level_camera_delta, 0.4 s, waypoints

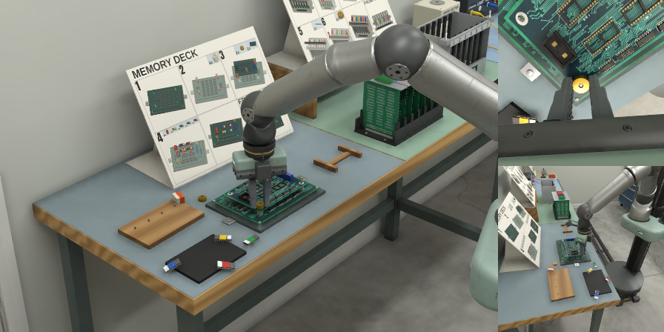R 6 956 1569, 0 100 0, 98 1 22, 18. Base. Camera 1004, -1 48 88, 100 2 0

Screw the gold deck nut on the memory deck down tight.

R500500499500595500482 B500500500
